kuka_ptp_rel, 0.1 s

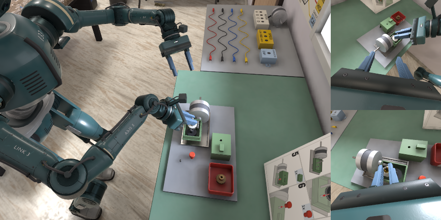R joints 68 18 -81 87 34 -57 -128, 599 36 851, 66 33 -68, 45 -89 0, 15. L joints 54 55 -45 101 -92 63 -21, 544 201 942, 41 -59 -70, -82 -58 0, 60. Torso joints 331. Base. Camera 635 -497 1531, -16 63 -76, 98 18 -5

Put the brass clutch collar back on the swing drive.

R: PTP_REL {A1 -0.01, A2 -0.03, A3 -0.01, A4 -0.08, A5 -0.06, A6 0.08, A7 0.01}
R: GRIP(25.7)
